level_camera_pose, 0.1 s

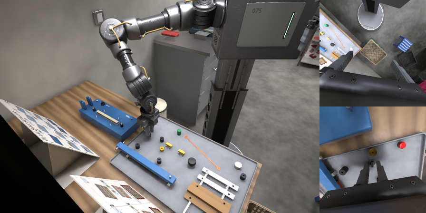R -67 678 626, 0 100 0, 62 0 79, 22. L 535 248 601, 0 100 0, 100 0 -5, 110. Camera 714, -2 64 77, 100 2 0
R483669407500600500562500579022 L634562400500600500600500495110

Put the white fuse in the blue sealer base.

R483669407500600500562500579000
